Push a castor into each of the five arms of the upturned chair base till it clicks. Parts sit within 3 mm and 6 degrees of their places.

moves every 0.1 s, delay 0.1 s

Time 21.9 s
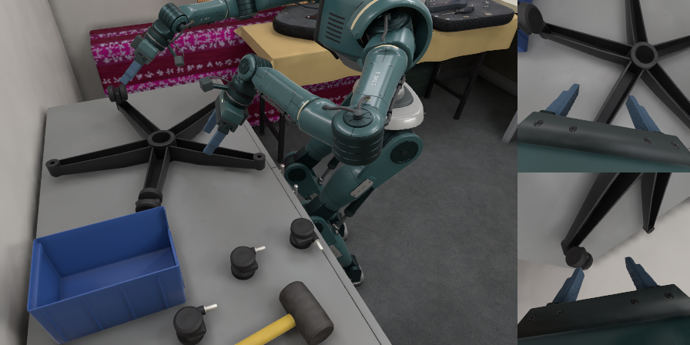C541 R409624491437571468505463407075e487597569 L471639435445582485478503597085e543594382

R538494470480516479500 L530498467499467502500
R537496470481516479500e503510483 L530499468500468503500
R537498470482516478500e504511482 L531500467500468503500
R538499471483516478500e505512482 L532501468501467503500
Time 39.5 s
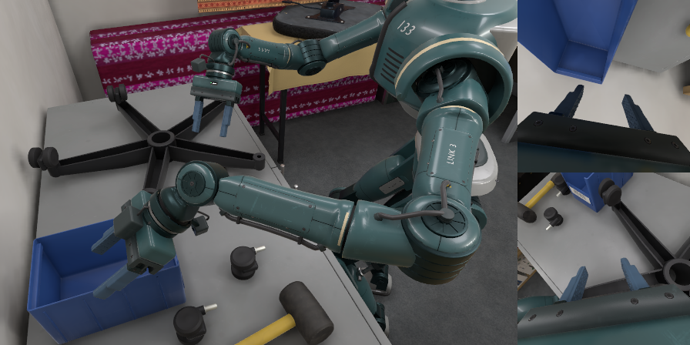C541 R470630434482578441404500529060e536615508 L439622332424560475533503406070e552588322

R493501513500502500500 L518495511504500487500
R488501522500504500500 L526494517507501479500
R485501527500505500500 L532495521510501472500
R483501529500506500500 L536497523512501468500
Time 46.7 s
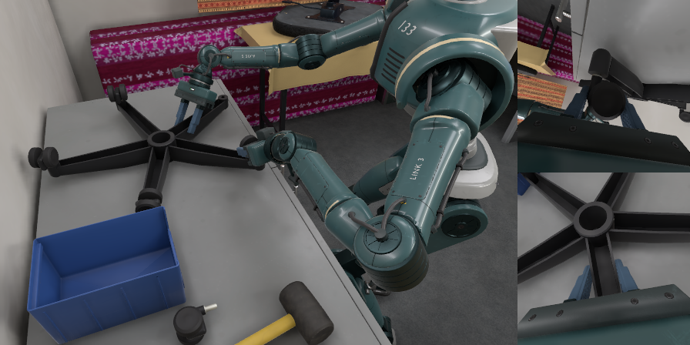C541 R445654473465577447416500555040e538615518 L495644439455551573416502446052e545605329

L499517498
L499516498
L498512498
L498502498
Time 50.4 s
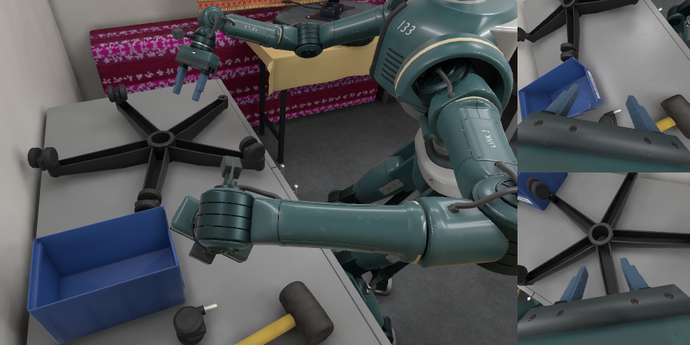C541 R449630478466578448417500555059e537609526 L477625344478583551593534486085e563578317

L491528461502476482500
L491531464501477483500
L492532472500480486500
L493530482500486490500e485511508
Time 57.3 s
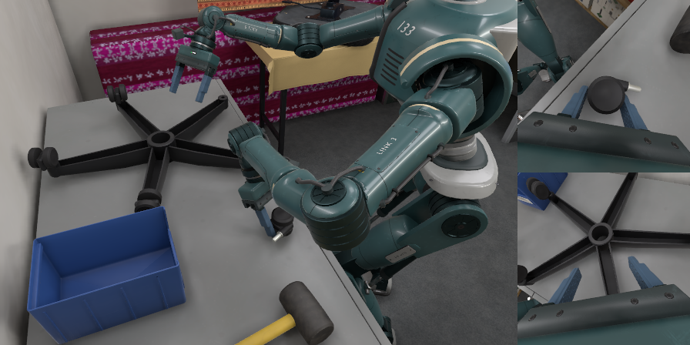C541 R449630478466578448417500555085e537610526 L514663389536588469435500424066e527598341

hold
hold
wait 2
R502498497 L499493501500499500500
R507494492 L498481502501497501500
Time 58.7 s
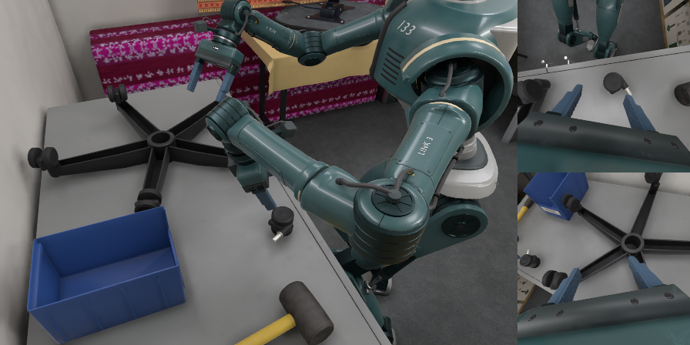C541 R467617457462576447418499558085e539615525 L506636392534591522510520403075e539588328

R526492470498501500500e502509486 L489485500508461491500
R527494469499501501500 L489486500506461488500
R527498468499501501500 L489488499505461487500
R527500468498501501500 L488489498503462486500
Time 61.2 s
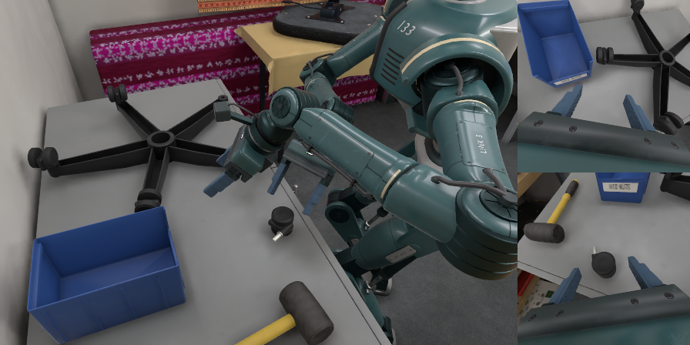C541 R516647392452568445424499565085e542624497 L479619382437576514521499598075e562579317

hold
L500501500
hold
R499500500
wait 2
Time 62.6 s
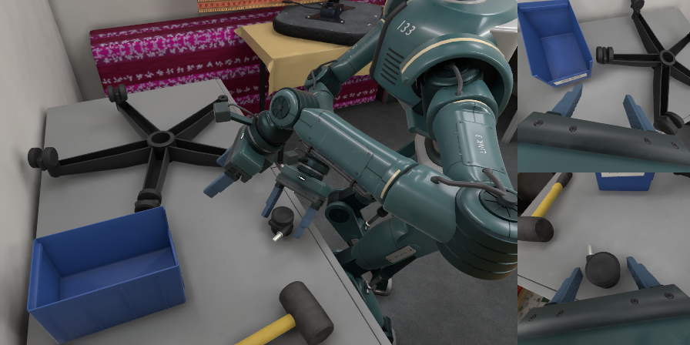C541 R512660386451568445425500566076e546628492 L479619382437576514521499598075e562579317

R500503499500500500460
R500500499500500500460
R500499500500500500460
R500499501500500500490
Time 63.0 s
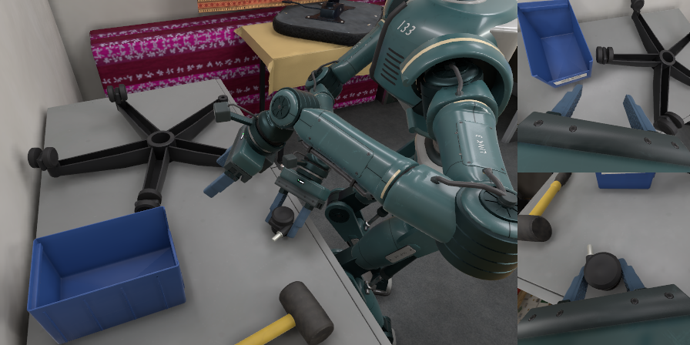C541 R511661386451568445425500566052e546628491 L479619382437576514521499598075e562579317

R500500500500500500490
R500500500500500500490
hold
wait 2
R500487503502498501500 L498498507
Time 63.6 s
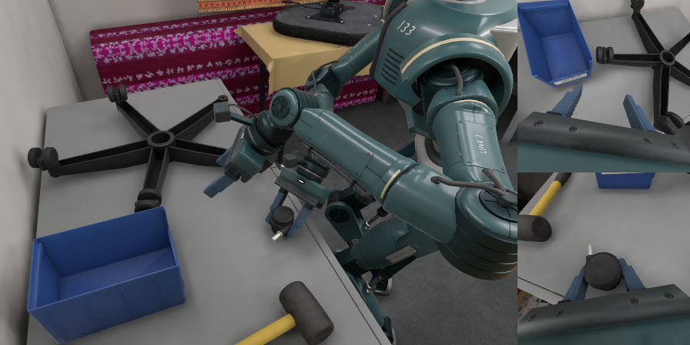C541 R511661386451568445425500566052e546628491 L479619382437576514521499598075e562579317

R500474508505496504500 L495496515499500500500
R499465518510491509500 L491495523
R499460527516486513500 L489494529500500499500e464508513
R500460533520483515500 L489494533500501499500e462506517
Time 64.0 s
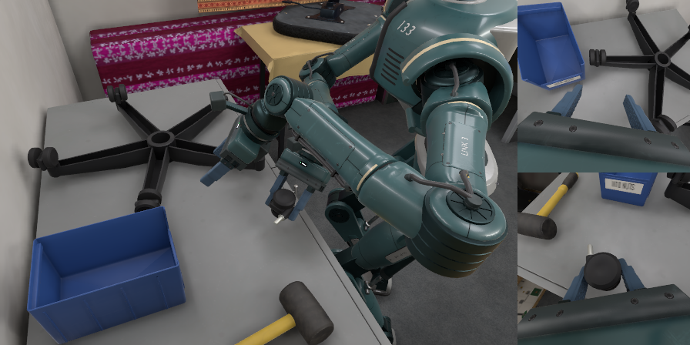C541 R512649392450569448419485557052e541622494 L477617390437577513521500598075e555582320

R499464536522482516500 L488495533
R498468538523481516500 L488497533500501499500
R498471539524481516500 L488499533500501499500
R498473539524480515500 L488501533
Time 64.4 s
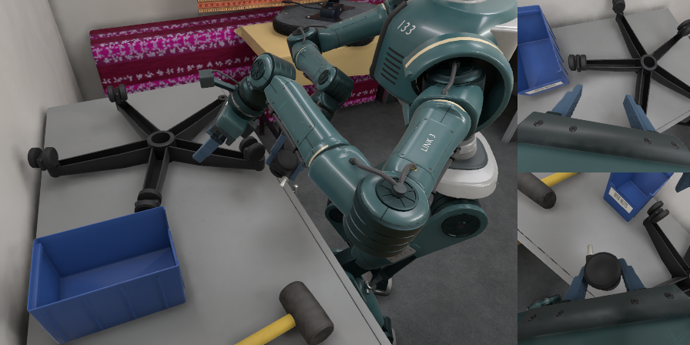C541 R511632410445573459417448518052e530600507 L471616406439578514522500597075e535585331

R497475540525480514500 L488504533499501500500
R495477541524480513500 L489508532
R494479542525480512500 L489511531500501499500e477505525
R493480543525480512500 L489515531e479505526
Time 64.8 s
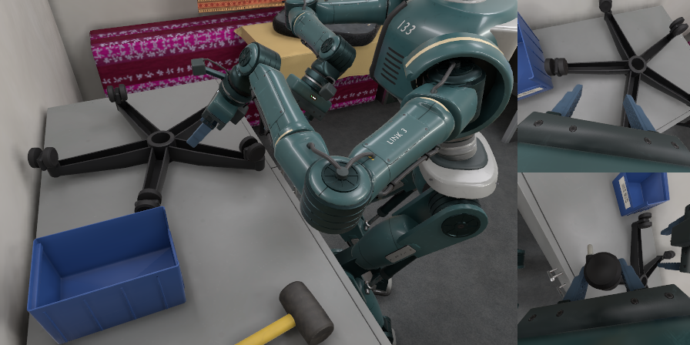C541 R510622428442575470431434471052e529581519 L466619421440579514524500597075e523588343

R492483542525480511500 L489518529
R490485544525481510500 L490522528500501500500
R488488545524482508500 L491523526
R485491545523482507500 L491524523500501500500
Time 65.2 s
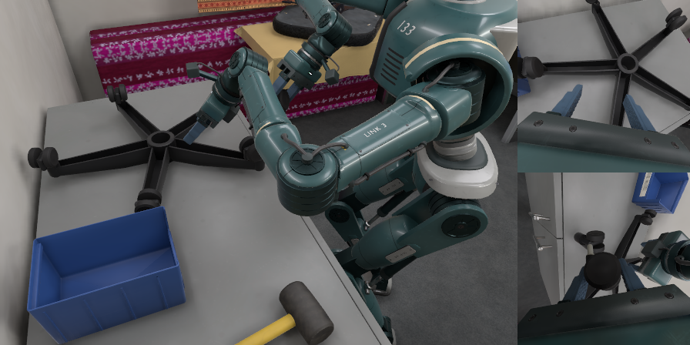C541 R507616445438576479452442434052e532570530 L462627432441579515525500597075e517591352

R482494547523482507500 L492527523
R480498547522484506500 L492528521
R476501548521485505500 L492529519
R472505547519486504500e522493530 L492530517500501499500
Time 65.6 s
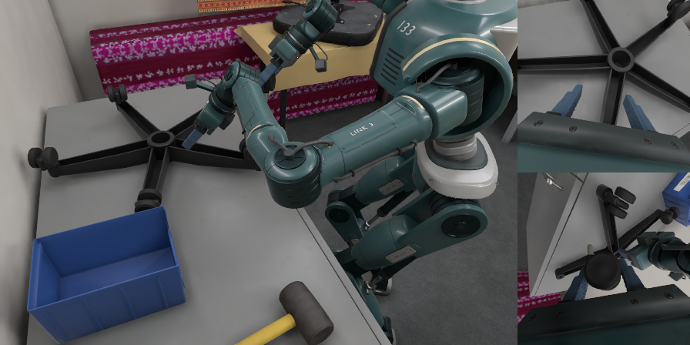C541 R499614466435575488477466409052e541562545 L458639442441579515525500597075e513597361

R470508547517488504500e520497525 L493530515
R467511546515490503500e517503522 L494528511
R465515546513491502500e515507519 L496523508500500501460
R463519544511492502500e510510513 L497517504500500500460
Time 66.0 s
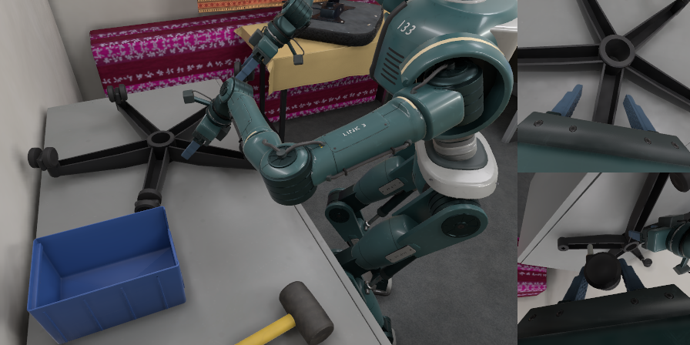C541 R485618487433574495495489401052e550561556 L456652447442580515526500597074e512603368

R465522540508494502500e506511509 L498510502500500500460
R470524533506496501500 L499505500500500500460
R477525524505497501500 L500502500500500500460
R486521514 L499501497500500500460
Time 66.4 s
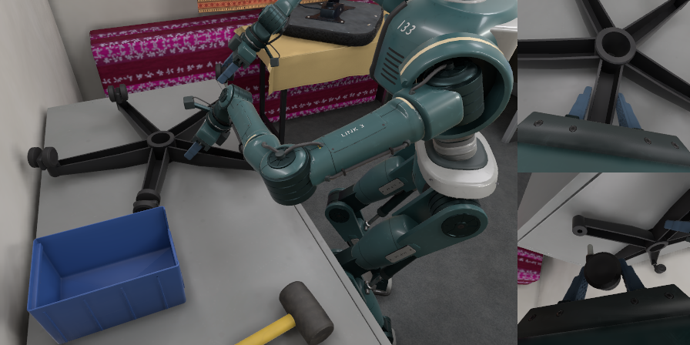C541 R471628504432574498504501400052e553566561 L455655449442580516526500596041e513605370

R493515505 L499501497500500500490
R497508502500500500500 L499501498500499500490
L499501498500499500490
hold
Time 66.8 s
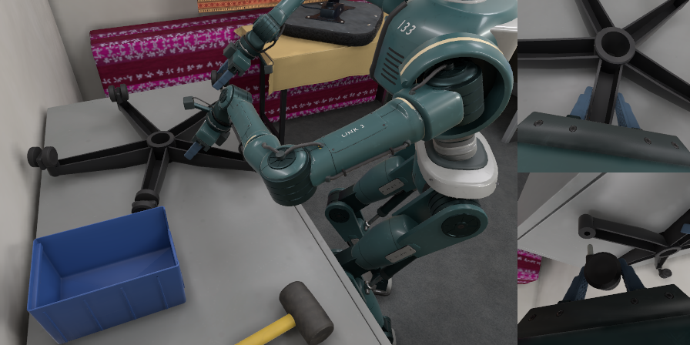C541 R468634506432573498505502400052e552570561 L455655449442580516527500596041e513605370

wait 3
R503502500 L499503498
R505506501501500500500 L499506498
R503511501 L499508498
R500514500 L499510498
R500513500 L499511498
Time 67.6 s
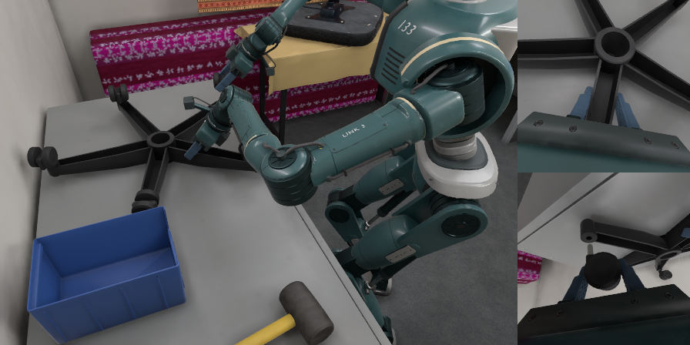C541 R469636507432573499505503400052e553571561 L455655449441579516527500596041e513606370

R499511500
R499510500 L500511497500498499500
R500513500
R500519500
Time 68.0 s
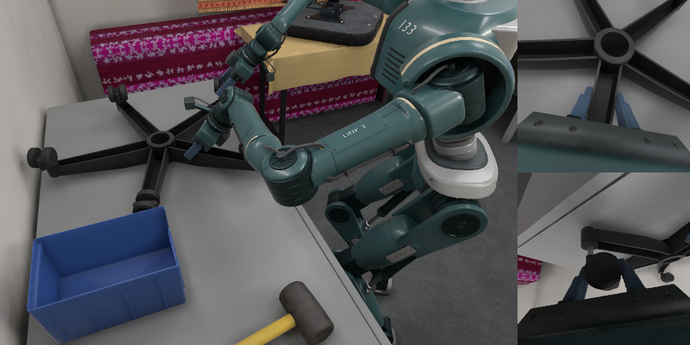C541 R469640507431573500505504400052e552574561 L455655449440578517527500596041e513606370

R500524500
R500526500
R500524500
R500520501
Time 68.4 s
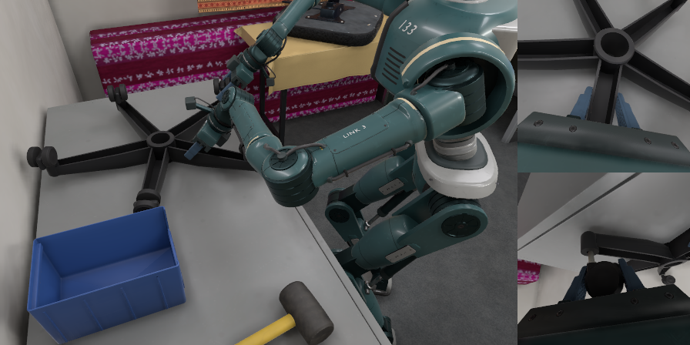C541 R469644506431572499505504400051e551576560 L455655449440578517527500596041e513606370

R500516500499500498500
R499500499
R500484499
R500486499
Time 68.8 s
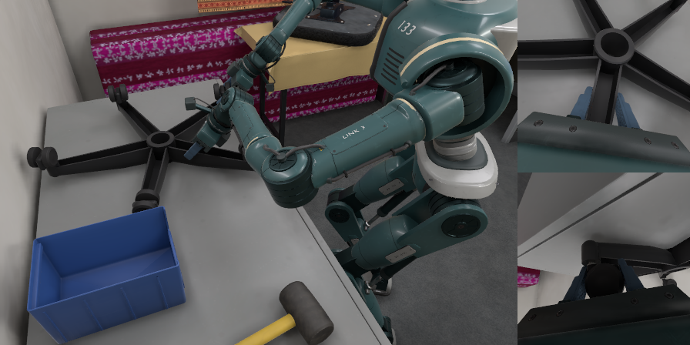C541 R469648507431573499505503400051e551578560 L455656449440578518528500596040e513606369

R500496499
hold
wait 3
R499501500
R498501500
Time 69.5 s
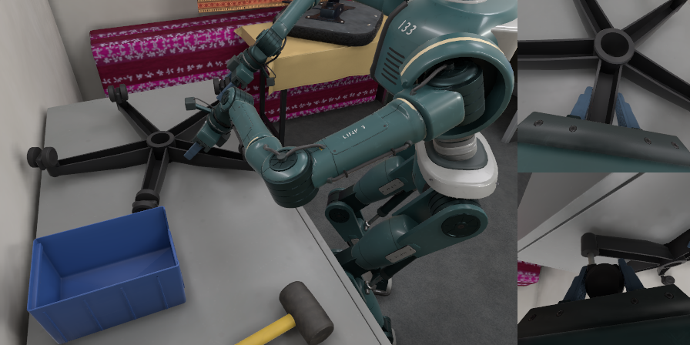C541 R469644507432573499505503400051e552576561 L455656449440578517528500596041e513606369

hold
hold
hold
R499497500
R499493500
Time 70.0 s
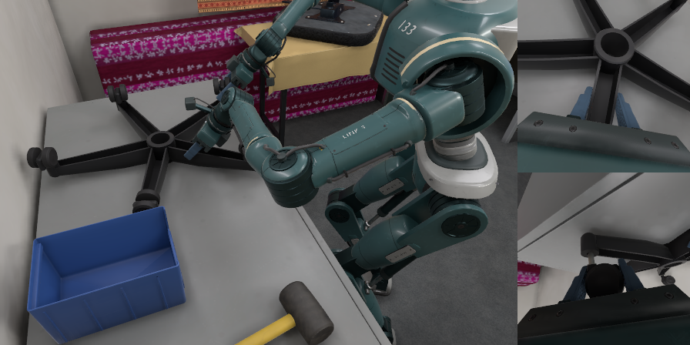C541 R469643507432573499505504400051e552576561 L455656449440578517528500596041e513606369

R499490500
R499490500
R499491500
R499493500
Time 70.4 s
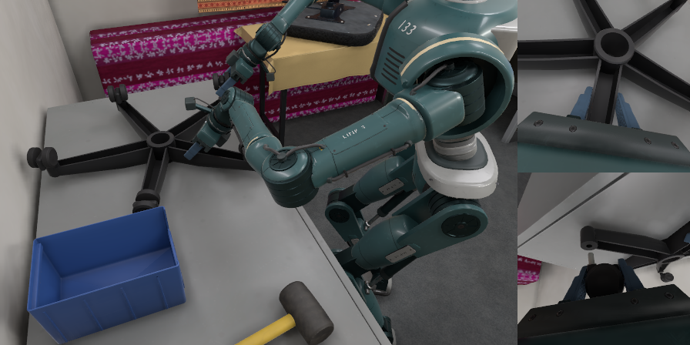C541 R469639507432573499505503400051e552573561 L455656449440578517527500596041e513606369

R499496500
hold
R499500500
hold
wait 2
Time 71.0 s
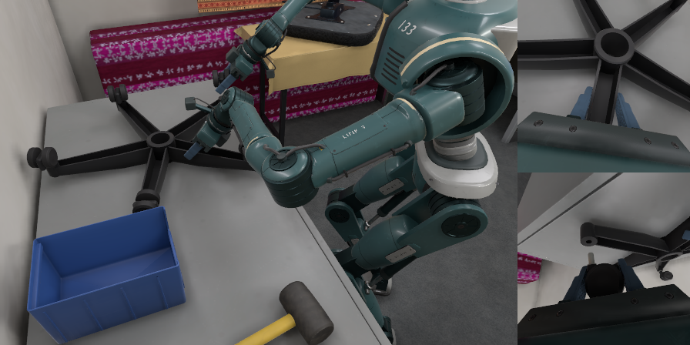C541 R469637507432573499505504400051e553573561 L455656449440578517527500596041e513606369

R499503501499500502500
R499506502498500503500
R499508502499500502500e501503501
R499509500
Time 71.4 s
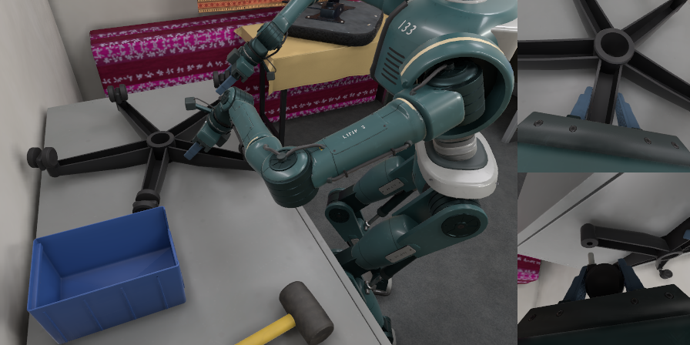C541 R469639507429571498505502400051e553574562 L455656449440578517527500596041e513606369

R499509499
R499510500
R499510500
R500510500
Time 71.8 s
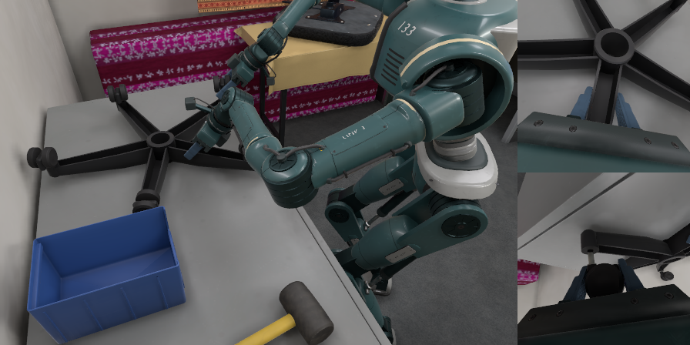C541 R469643507429571498505502400051e553576562 L455656449440578517527500596041e513607369

R500510500
R499511500
R499510500
R499507500500500500512
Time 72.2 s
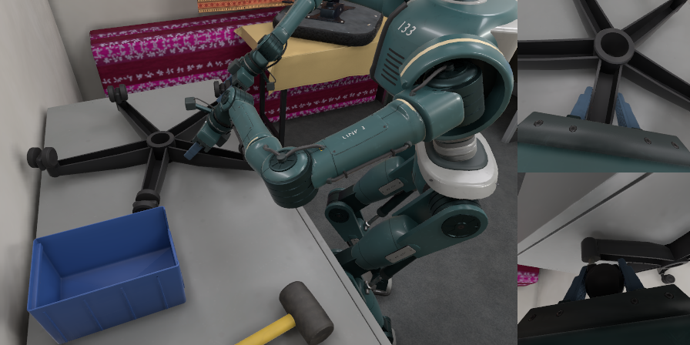C541 R469647507429571498505502400051e552578561 L455656449440578517527500596041e513607369

R499504500
hold
hold
hold
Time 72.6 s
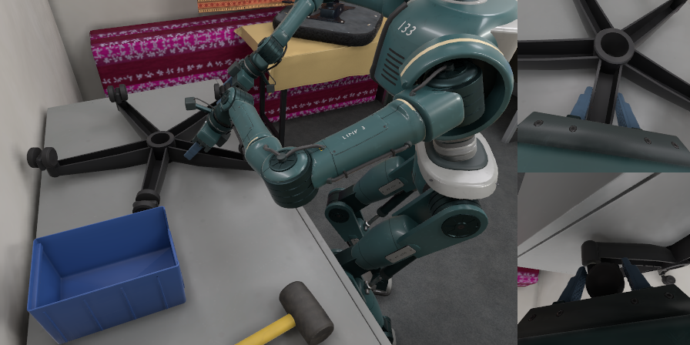C541 R469648507429570498505502400063e552579561 L455656449440578517527500596041e513606369

hold
R500500500
R499492500
R498483500
R497480499
R498482498
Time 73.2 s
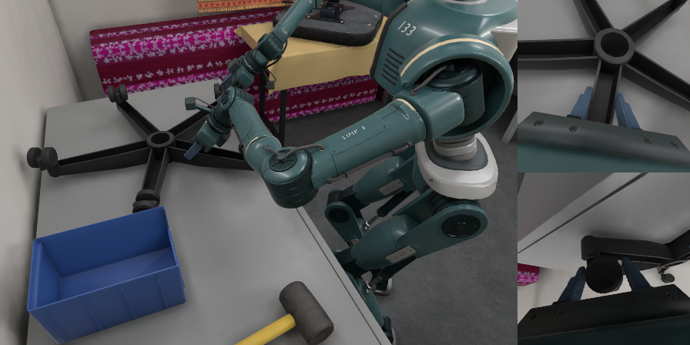C541 R469643507429571498505502400063e553576561 L455656449440578517527500596041e513607369

R498489499
hold
hold
R499500500500500500460
